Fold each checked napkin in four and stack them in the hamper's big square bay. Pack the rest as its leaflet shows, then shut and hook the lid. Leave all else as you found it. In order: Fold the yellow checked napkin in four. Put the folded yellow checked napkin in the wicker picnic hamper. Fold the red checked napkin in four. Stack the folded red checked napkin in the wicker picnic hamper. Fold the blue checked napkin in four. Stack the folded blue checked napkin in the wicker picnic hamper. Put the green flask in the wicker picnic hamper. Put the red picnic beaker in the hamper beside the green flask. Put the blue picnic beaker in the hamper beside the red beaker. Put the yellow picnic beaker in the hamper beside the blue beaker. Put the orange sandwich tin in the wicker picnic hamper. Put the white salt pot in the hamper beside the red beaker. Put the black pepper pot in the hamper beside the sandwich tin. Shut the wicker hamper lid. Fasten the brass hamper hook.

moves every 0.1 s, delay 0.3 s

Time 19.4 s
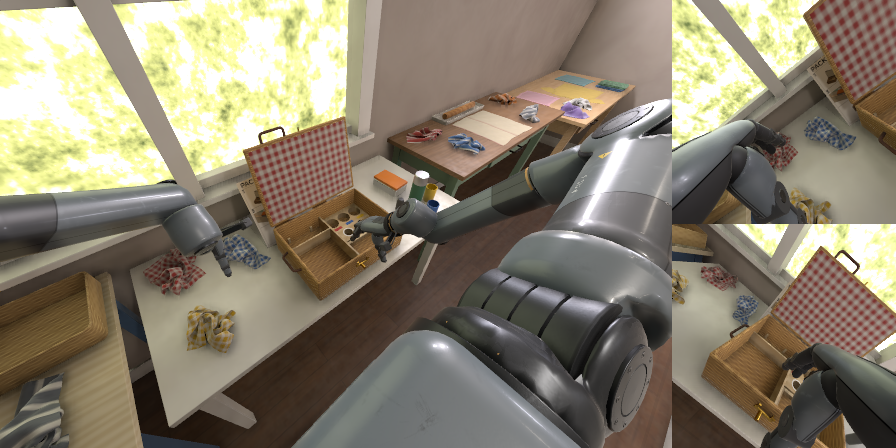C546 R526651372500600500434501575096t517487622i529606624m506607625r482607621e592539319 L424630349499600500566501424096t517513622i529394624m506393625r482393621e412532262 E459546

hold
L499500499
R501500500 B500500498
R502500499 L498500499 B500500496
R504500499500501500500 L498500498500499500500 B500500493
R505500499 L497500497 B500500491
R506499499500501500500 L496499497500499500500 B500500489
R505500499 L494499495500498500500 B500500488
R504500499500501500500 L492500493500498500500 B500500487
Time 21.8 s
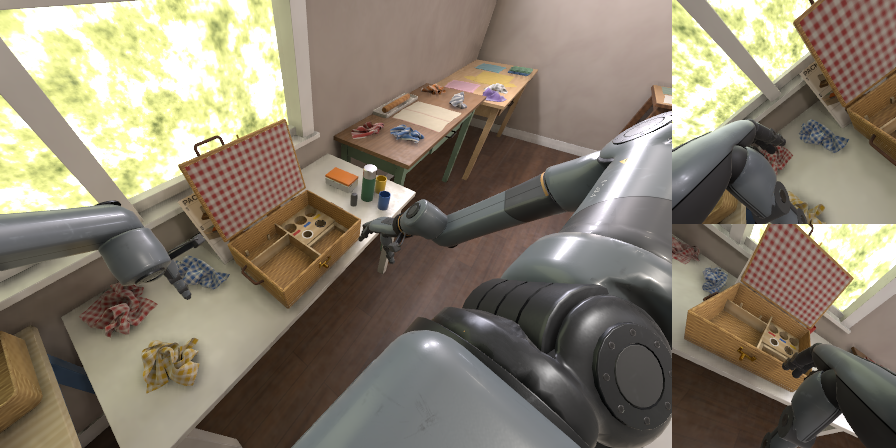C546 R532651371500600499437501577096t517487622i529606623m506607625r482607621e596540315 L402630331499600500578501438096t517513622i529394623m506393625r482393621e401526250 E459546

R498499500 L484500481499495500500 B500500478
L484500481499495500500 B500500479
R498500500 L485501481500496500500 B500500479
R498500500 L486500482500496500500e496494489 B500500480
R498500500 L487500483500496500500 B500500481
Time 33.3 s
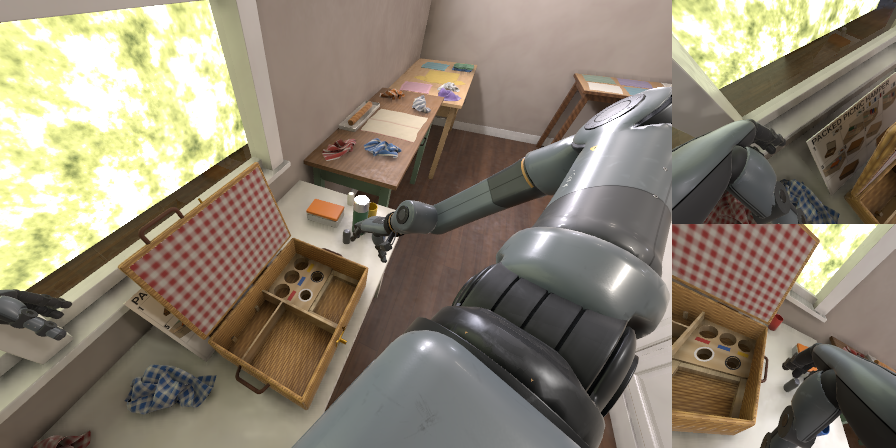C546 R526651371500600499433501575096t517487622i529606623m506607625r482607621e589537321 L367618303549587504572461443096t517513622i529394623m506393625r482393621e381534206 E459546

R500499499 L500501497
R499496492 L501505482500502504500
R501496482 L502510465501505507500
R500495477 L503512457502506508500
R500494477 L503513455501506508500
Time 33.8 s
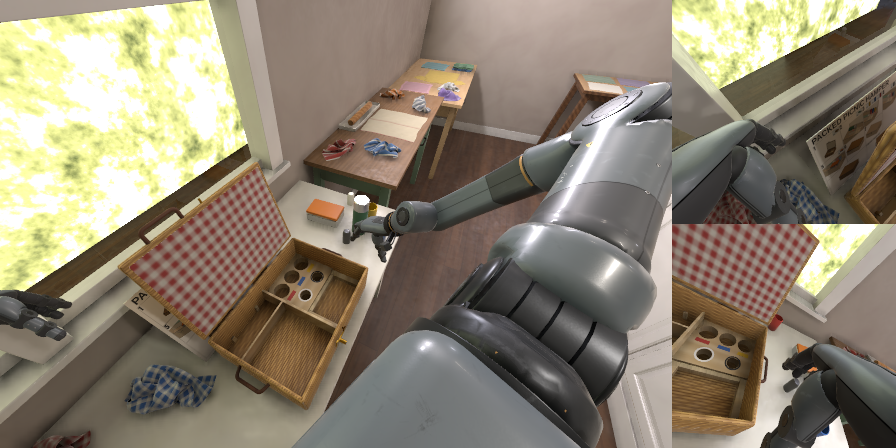C546 R525651372500600499433500575096t517487622i529606623m506607625r482607621e589536322 L367618302549587503572461443096t517513622i529394623m506393625r482393621e381534206 E459546

R500495478500499500500 L503513457501506508500
R499496479e502491494 L503514459501506508500
R500496480 L503514460500506508500
R499495480500499500500 L503514459500506508500
R501496478 L503514458501506508500
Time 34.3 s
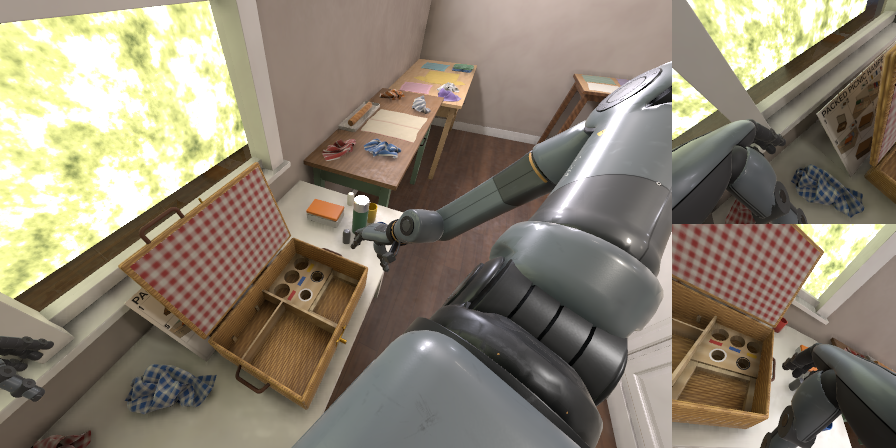C546 R526648361500600500433500574096t517487622i529606623m506607625r482607621e588529320 L367625281536593501571474435096t517513622i529394623m506393625r482393621e384532188 E459546

R500495478 L503514457501506508500
R500495479 L503513457500505508500
R500496479500499500500 L503514458500505508500
R500496479 L503514459501506508500
R500496480 L502513459501506509500
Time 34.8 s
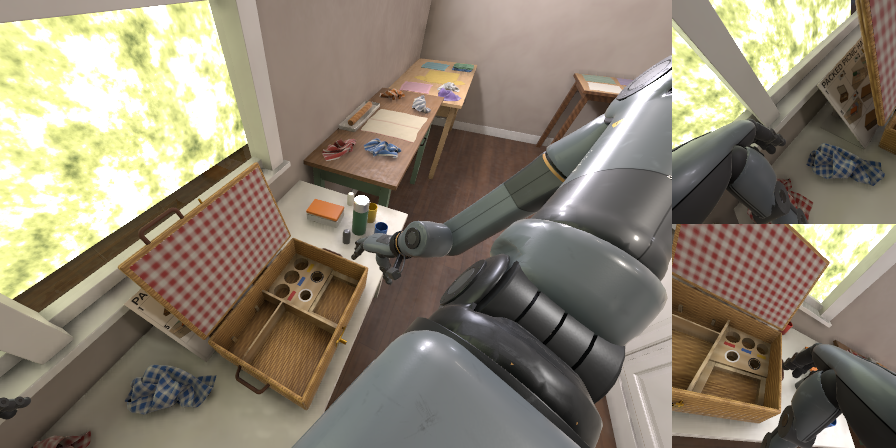C546 R525646349500600500432500574096t517487622i529606623m506607625r482607621e588524317 L368633258520598500566486426096t517513622i529394623m506393625r482393621e391532169 E459546

R500496479 L502514458500506509500
R500496480 L503513461500505507500
R500497488 L501508476500503504500
L500503492
L500501501500500500500
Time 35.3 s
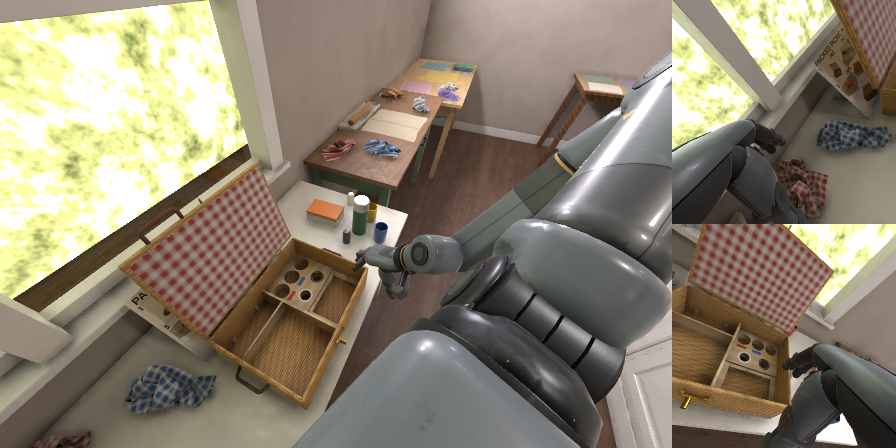C546 R525643337500600500432500573096t517487622i529606623m506607625r482607621e587520314 L369641234504600500559498419096t517513622i529394623m506393625r482393621e402532154 E459546

L500500502
hold
hold
hold
hold
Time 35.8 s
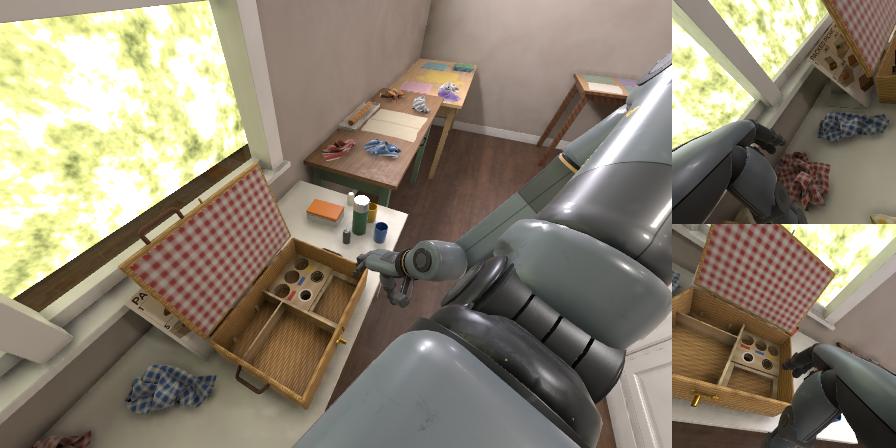C546 R525643334500600500432500573096t517487622i529606623m506607625r482607621e587519313 L369643228500600500557500418096t517513622i529394623m506393625r482393621e405531152 E459546

hold
hold
hold
hold
hold
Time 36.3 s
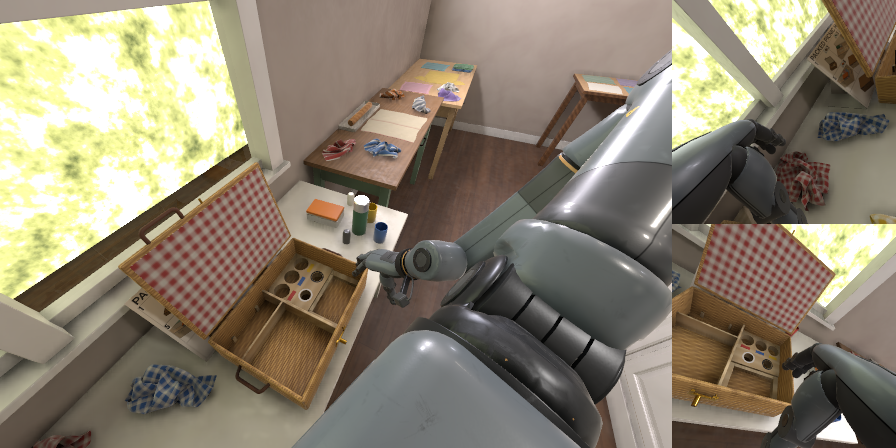C546 R525642334500600500432500573096t517487622i529606623m506607625r482607621e587519314 L369643228500600500557500418096t517513622i529394623m506393625r482393621e405531152 E459546

B500500503
B500500514
B500500529
R499500500 L500500499 B500500544
R498500499501499500500 B500500556
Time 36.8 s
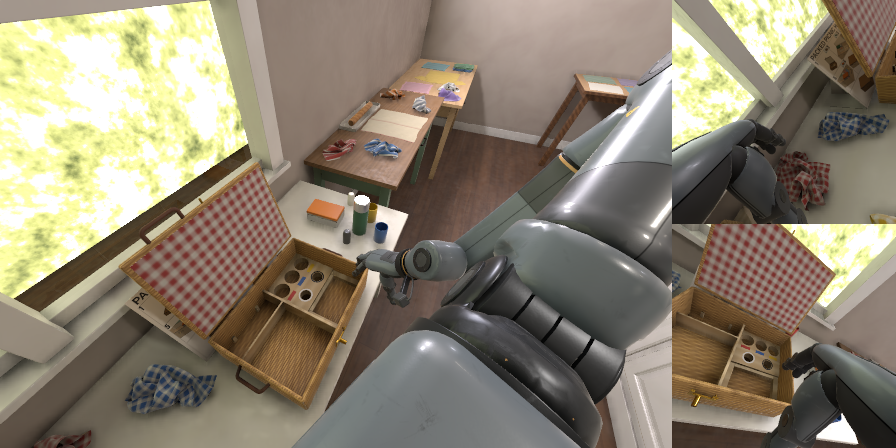C546 R525643334500600500432500573096t517487622i529606623m506607625r482607621e587519313 L369643228500600500557500418096t517513622i529394623m506393625r482393621e405531152 E459546

R498499499 L500500498 B500500564
B500500569
B500500572
R500500500 B500500572
B500500568
